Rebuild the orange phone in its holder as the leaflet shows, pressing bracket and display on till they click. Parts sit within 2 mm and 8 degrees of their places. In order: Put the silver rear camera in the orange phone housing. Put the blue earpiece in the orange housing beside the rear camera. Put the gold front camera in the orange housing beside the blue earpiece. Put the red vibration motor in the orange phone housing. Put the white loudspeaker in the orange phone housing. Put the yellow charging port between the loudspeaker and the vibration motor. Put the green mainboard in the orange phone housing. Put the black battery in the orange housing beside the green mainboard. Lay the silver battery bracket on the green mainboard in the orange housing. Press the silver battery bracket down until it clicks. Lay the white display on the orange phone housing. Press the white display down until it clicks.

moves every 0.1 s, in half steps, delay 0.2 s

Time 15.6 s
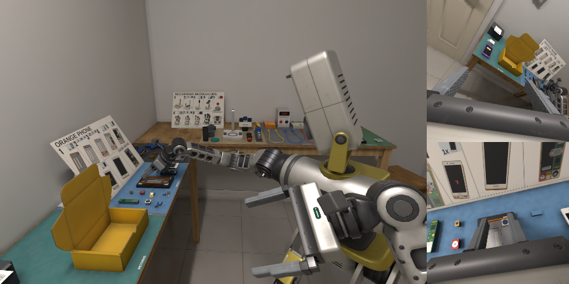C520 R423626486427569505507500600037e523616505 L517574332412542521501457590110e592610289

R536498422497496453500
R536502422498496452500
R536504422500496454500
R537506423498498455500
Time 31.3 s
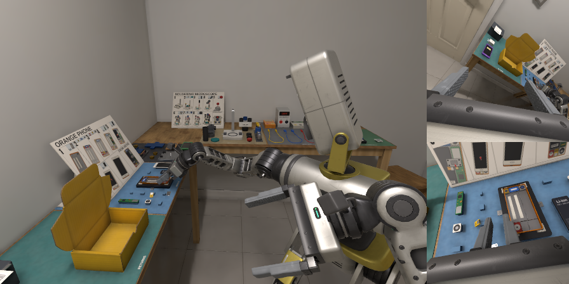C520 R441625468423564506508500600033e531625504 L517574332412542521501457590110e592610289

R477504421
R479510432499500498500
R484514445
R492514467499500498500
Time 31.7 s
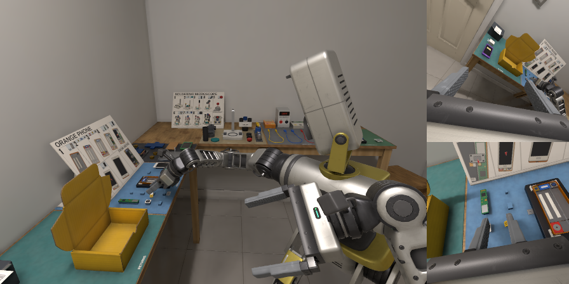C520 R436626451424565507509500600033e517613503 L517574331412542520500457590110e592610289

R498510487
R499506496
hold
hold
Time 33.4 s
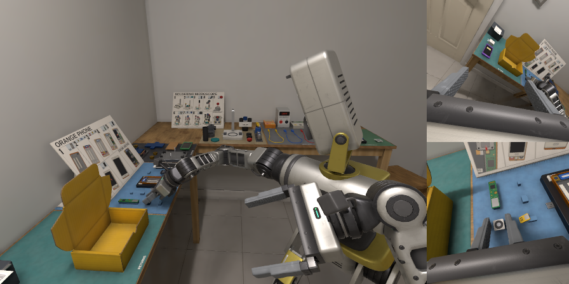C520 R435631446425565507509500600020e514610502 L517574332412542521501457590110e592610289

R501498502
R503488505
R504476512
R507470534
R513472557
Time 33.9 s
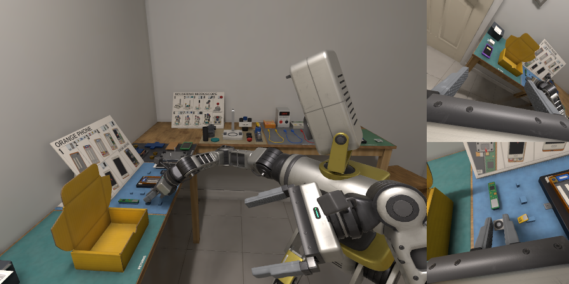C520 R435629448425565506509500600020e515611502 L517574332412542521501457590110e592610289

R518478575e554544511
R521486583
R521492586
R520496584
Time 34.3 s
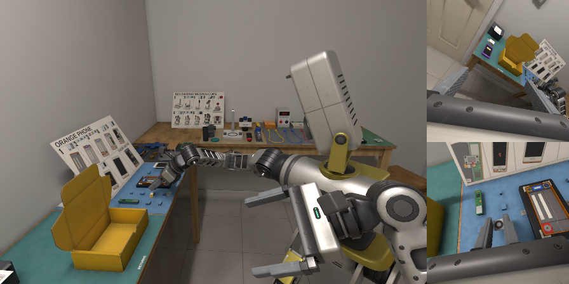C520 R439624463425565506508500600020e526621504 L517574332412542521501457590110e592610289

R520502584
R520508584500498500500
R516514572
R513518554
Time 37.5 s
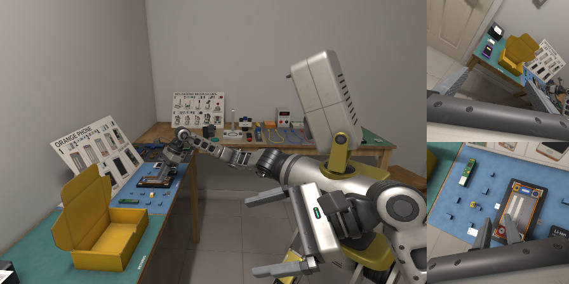C520 R441626476459587471443501582025e522612506 L517574332412542521501457590110e592610289

R491502462520448483500
R491504462521446485500
R492506464522446487500
R492506464525448490500
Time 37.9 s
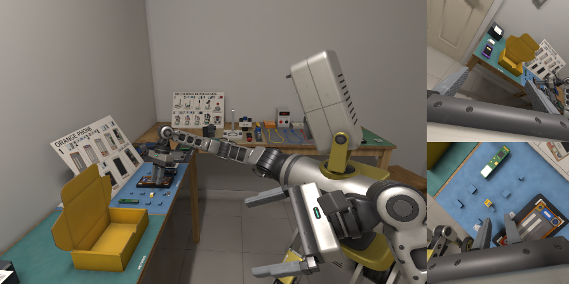C520 R439626468481594472418501558025e513602503 L517574332412542520501457590110e592610289

R495508465524450493500
R495510469521456495500
R494512477518464497500
R495512486510478498500
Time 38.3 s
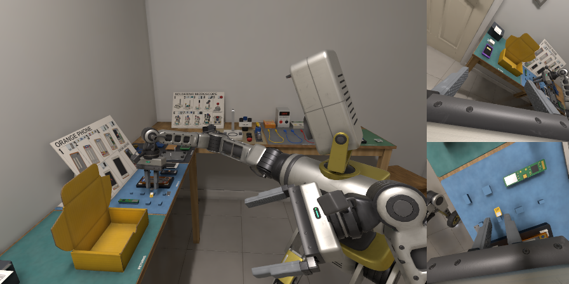C520 R437628459500599488401502517025e501588494 L517574331412542520500457590110e592610289

R498508494504490499500
R500504497503496500500
hold
R500500500
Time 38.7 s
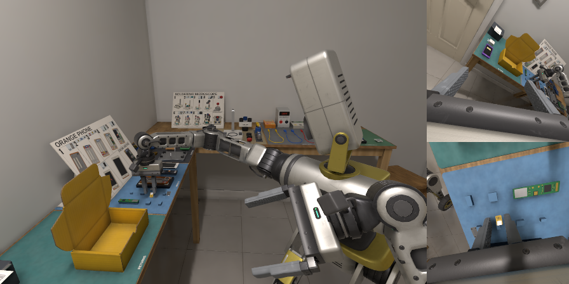C520 R437630457502600495400503502025e498586492 L517574332412542521501457590110e592610289

hold
hold
R500506500501502502500
R500510500
R498514501501502502500
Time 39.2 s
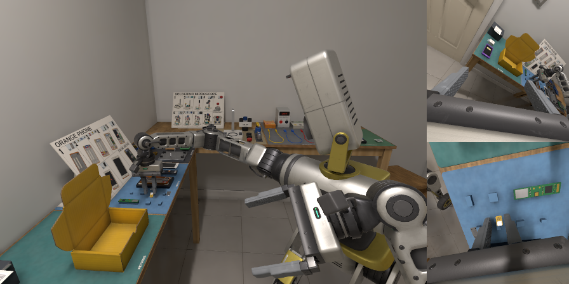C520 R437630456502600496400502502025e499586492 L517574332412542521501457590110e592610289

R498516501
R500512500
R502508499
hold
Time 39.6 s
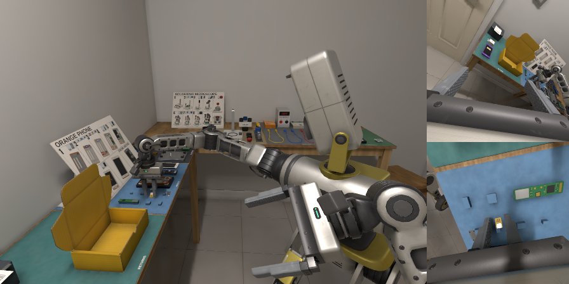C520 R436633457501600497400501503025e499587493 L517574332412542521501457590110e592610289

hold
R498500501500500500485
hold
R500500500
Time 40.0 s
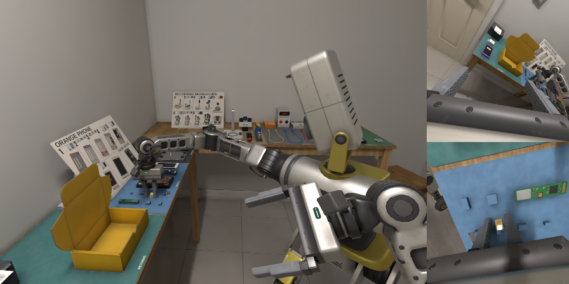C520 R437634457501600497400501503025e499587493 L517574332412542521501457590110e592610289

hold
hold
R500500500500500500497
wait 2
R501486502498502501500
R501474504497508502500
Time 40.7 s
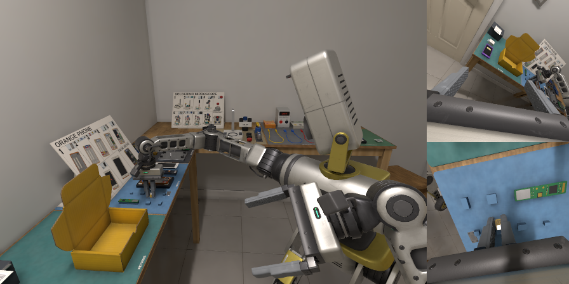C520 R436634457501600497400501503012e499587493 L517574332412542521501457590110e592610289

R504472512491524501500
R505478521484540501500
R505484528481548504500
R507490531482552505500
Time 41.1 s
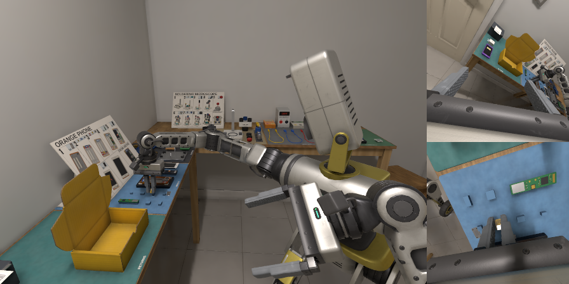C520 R437628459498599490402500520012e502589496 L517574331412542521501457590110e592610289

R508492533482554510500
R508494533482554513500
R507494531484554511500
R507496531485554513500
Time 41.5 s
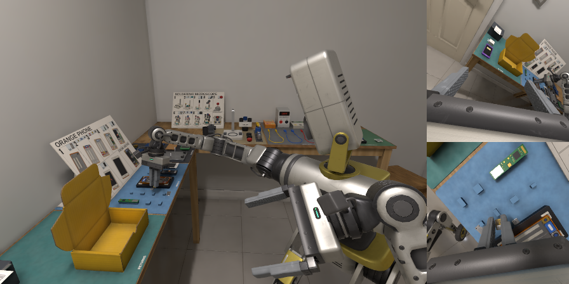C520 R439626467485596479418500558012e510600502 L517574332412542521501457590110e592610289

R508498533487554516500
R510498535487554516500
R510498535490554517500
R511500534492554520500
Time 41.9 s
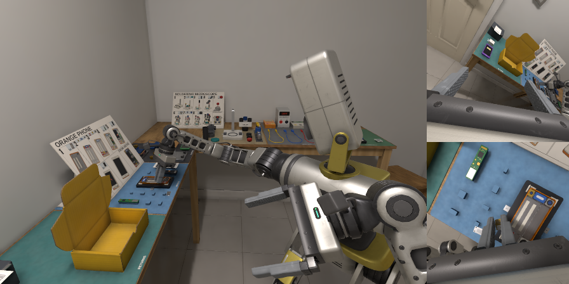C520 R441626474464591479449500586012e519613504 L517574332412542521501457590110e592610289

R511502534495554521500
R511504534495552518500
R509506528497546517500
R508508521500536514500
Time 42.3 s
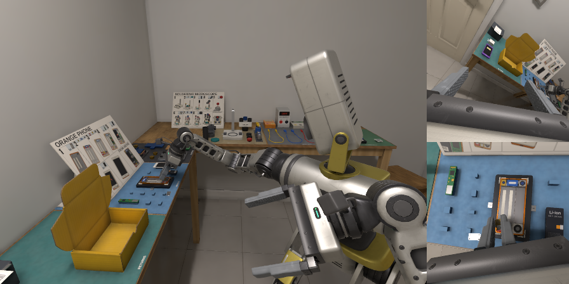C520 R443626481445583494488500599012e529622505 L517574332412542521501457590110e592610289

R505510514501522509500
R503508508500512503500
R502504503
hold
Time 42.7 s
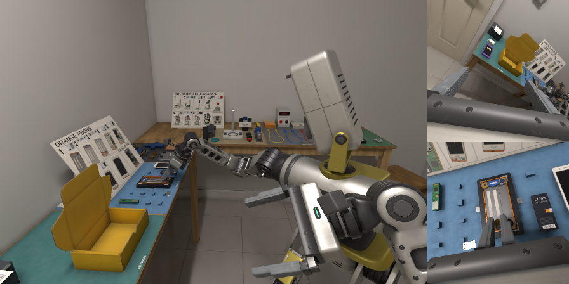C520 R444628485439579505508500600012e533626504 L517574332412542521501457590110e592610289

hold
R500506500
R500512500
R500512500
R500506500500502500505
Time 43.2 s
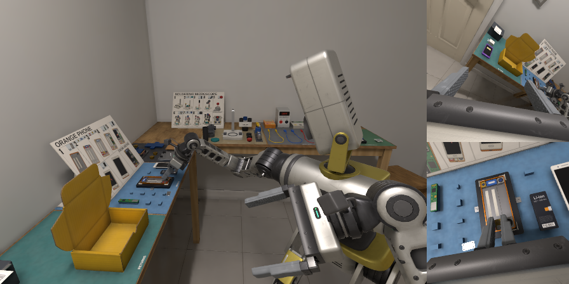C520 R445629485439579505508500600012e533627504 L517574332412542521501457590110e592610289

hold
hold
hold
hold
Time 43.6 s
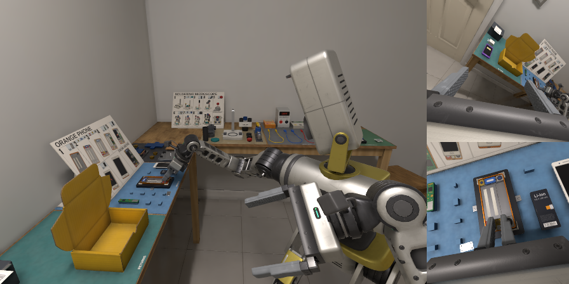C520 R445630485439579506509500600012e534627504 L517574332412542521501457590110e592610289

hold
hold
hold
R495490493500492500500
R490480485500484497540
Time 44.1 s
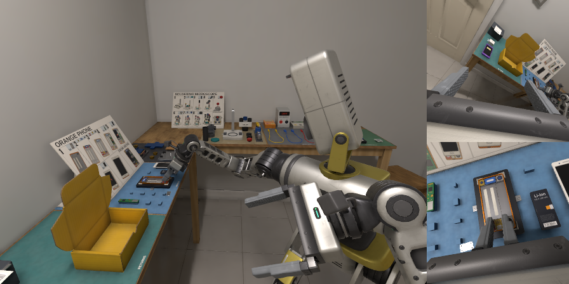C520 R445630485439579506509500600017e534627504 L517574332412542521501457590110e592610289

R479478473500470497540
R470482460500456497540
R466486451501446494540
R463490448501442494535
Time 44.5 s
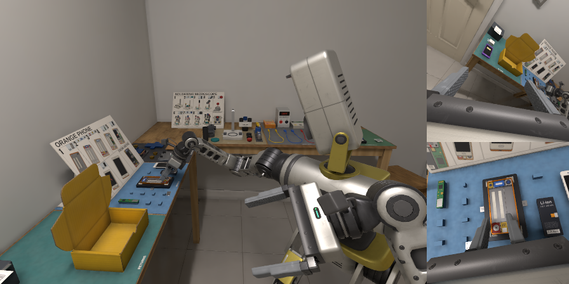C520 R441626481440580495492500600057e528623504 L517574332412542521501457590110e592610289

R463492448502440496500
R463496448502440496500
R463496448502440496500
R465500449503440498500
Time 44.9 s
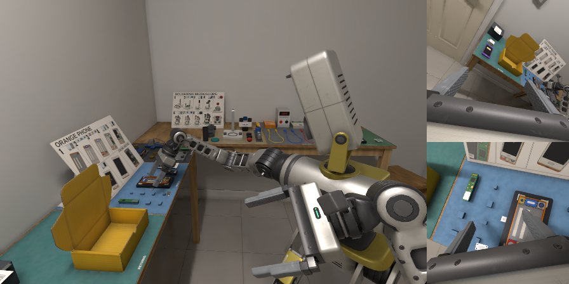C520 R433624469451583471449500586092e518614503 L517574332412542521501457590110e592610289

R465502449503440498500
R466504448503440498500
R467506450504440499500
R468508454504444499500e440398442
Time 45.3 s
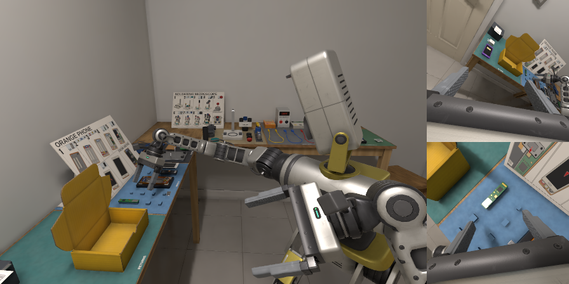C520 R425624457472585455416501554092e506597499 L517574332412542520501457590110e592610289

R470512460504452499500
R476516463503460500500
R486514476500474500500
R493512490500488500500
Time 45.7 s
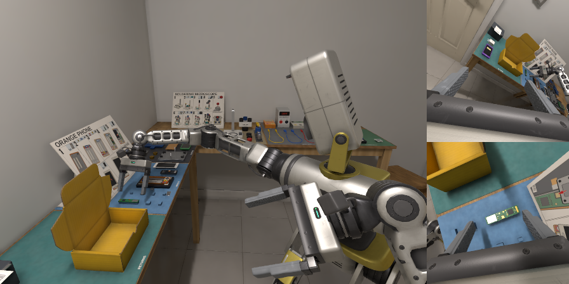C520 R418627448492587451401500517092e493579484 L517574331412542520500457590110e592610289

hold
R500502500
hold
hold
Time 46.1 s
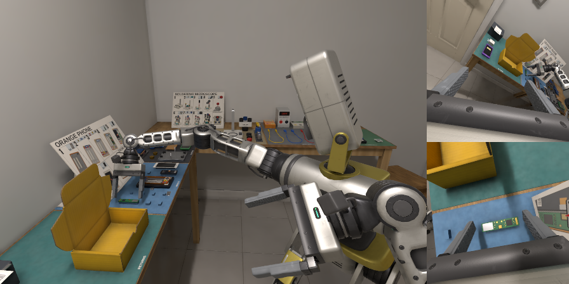C520 R417629445496587450400500508092e491579481 L517574332412542521501457590110e592610289

R498504501
R498508501
R500512500
R500514500
R500512500
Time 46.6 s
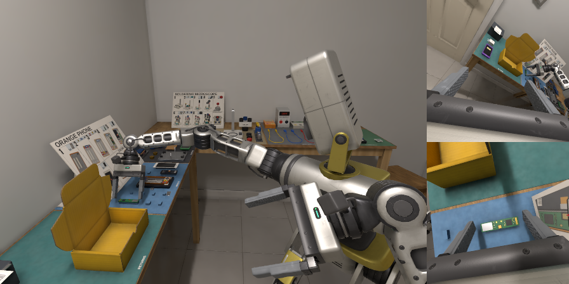C520 R417630446496587450400500508092e491579481 L517574332412542521501457590110e592610289

R500506500500500500485
hold
hold
hold
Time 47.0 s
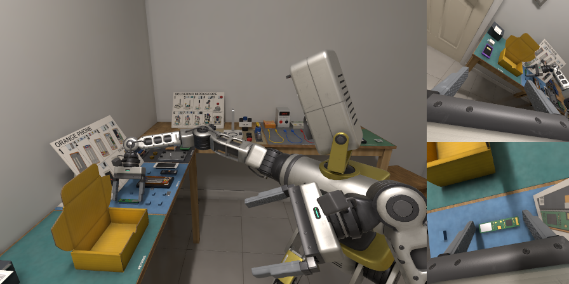C520 R417632446496587450400500508080e491580481 L517574332412542521501457590110e592610289

hold
R501490504500506500497
R501480509500514500500e515490519
R504478517500530500500
R506482523500544500500
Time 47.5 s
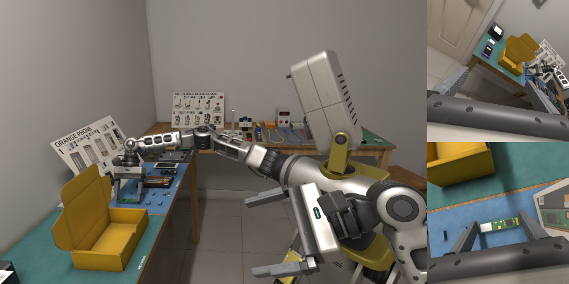C520 R417630446494587450401500512079e492579483 L517574332412542521501457590110e592610289

R507486527500552500500
R507488527500556500500
R507490527500558500500
R506490530500560500500
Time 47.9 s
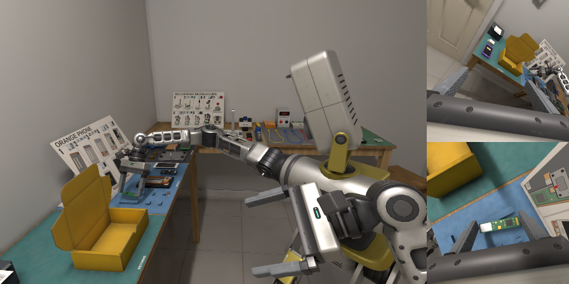C520 R418627451478587455410500544079e501587495 L517574332412542521501457590110e592610289

R506492533500560500500
R507496534500560500500e521542512
R508496533500560500500e516528509
R508496533500558500500
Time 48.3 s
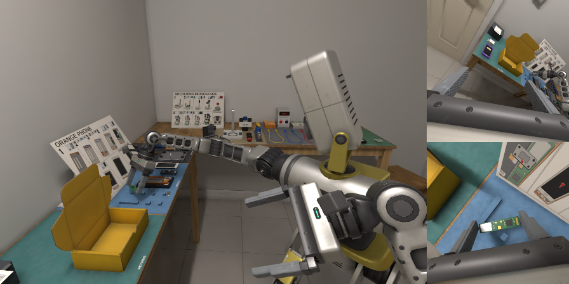C520 R420625458460586469439500579079e506601499 L517574332412542521501457590110e592610289

R508496533499558498500
R510500532500558497500
R510498532500558500500
R512498531500560500500
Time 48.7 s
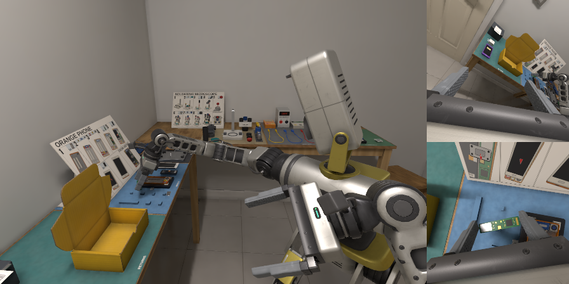C520 R422624465451587490480500598079e508605500 L517574332412542521501457590110e592610289

R512500531500560500500
R512500531500558500500
R513502532499558498500
R513500532500558500500
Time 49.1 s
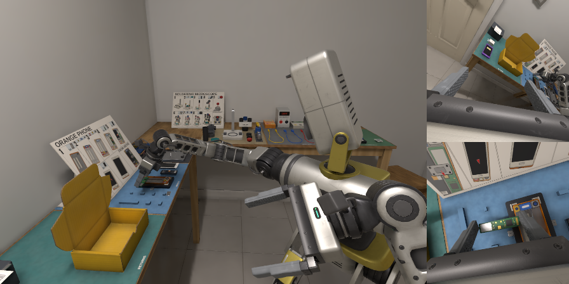C520 R424624471451586510520500598079e508604500 L517574332412542521501457590110e592610289

R513500532500558500500
R515502531500558500500
R513502530500560500500
R513504530500560500500
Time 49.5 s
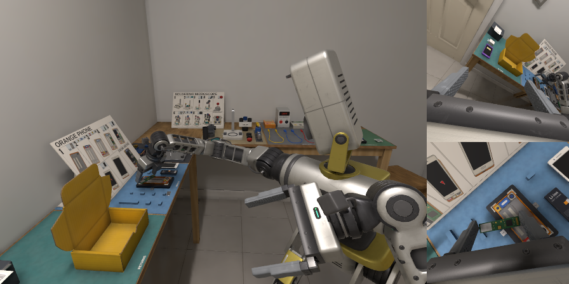C520 R427624480462586532565500576079e505598499 L517574332412542521501457590110e592610289

R516504530499558498500
R516504530499558498500
R515506529500558500500
R514508527501556502500
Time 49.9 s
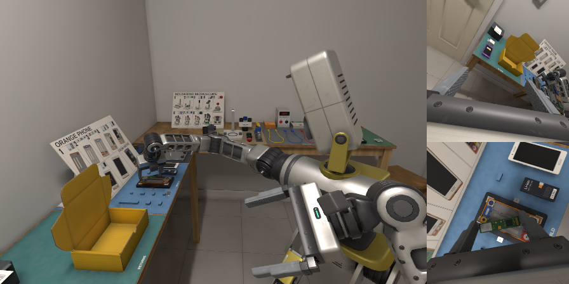C520 R430625486480587546592500540079e502590496 L517574332412542521501457590110e592610289

R512510524500550500500
R510512518500540500500
R508512511500524500500e493498493
R503508505500512500500
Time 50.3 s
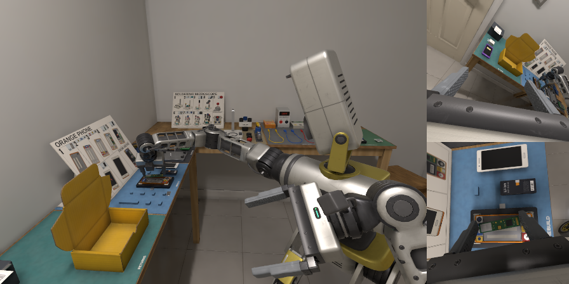C520 R433627492500586550600500500079e499583493 L517574332412542521501457590110e592610289

R501506502
hold
R500500500
hold
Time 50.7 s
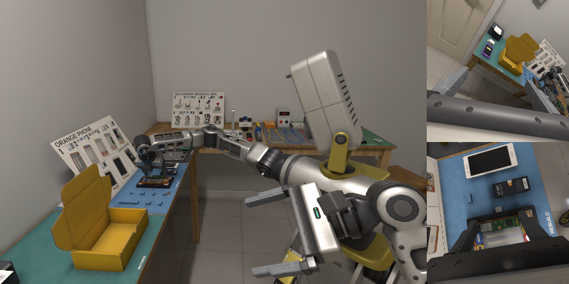C520 R434628493504586550600500491079e499583492 L517574331412542521501457590110e592610289

R500500500
R500506500
R500510503
R500510503
R500506500498500501505
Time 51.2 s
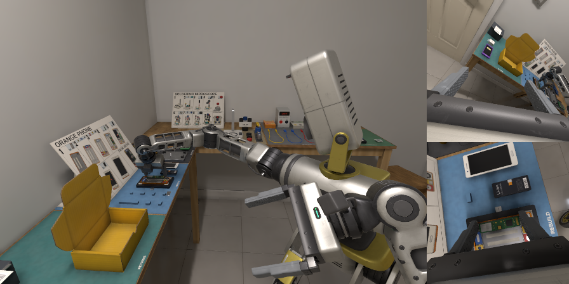C520 R434629493504586550600500492079e499584492 L517574332412542521501457590110e592610289

hold
hold
hold
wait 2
R502494503502494499500
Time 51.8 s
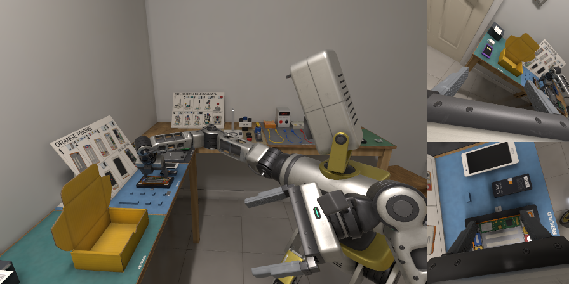C520 R434630493504587550600500492084e499584493 L517574332412542521501457590110e592610289

R503486508504482499462
R506486513507468500500
R509490516510456500500
R508494519514448502500
